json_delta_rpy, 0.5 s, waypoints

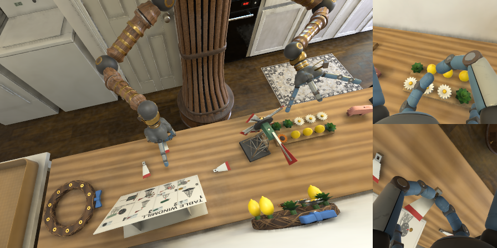R 657 -412 894, 8 1 -100, 0 100 1, 7, tips 0 -12 164, 139 0 162, 0 14 163, -139 0 163. L 686 393 1010, 90 22 -38, 43 -62 65, 13, tips 0 16 163, 146 0 158, 0 -16 163, -146 0 158. Base. Camera 1043 -287 1754, -47 2 -88, 20 97 -9

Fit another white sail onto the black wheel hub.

{"right": {"position": {"x": 5.0, "y": 173.0, "z": 66.1}, "rotation": {"roll": 2.4, "pitch": -32.8, "yaw": 3.3}, "grip": 0.00, "thumb": {"thumb_x": 0.0, "thumb_y": 5.8, "thumb_z": -4.4}, "index": {"index_x": 0.1, "index_y": 0.0, "index_z": -0.1}, "middle": {"middle_x": 0.0, "middle_y": -10.0, "middle_z": -7.0}, "ring": {"ring_x": 0.1, "ring_y": 0.0, "ring_z": 0.1}}, "left": {"position": {"x": -0.1, "y": 0.2, "z": -0.3}, "thumb": {"thumb_x": 0.0, "thumb_y": -0.6, "thumb_z": 0.0}, "index": {"index_x": -0.1, "index_y": 0.0, "index_z": 0.3}, "ring": {"ring_x": 0.3, "ring_y": 0.0, "ring_z": 0.1}}, "base": {"forward": 0.0, "left": -0.1, "turn_left": 0.0}}
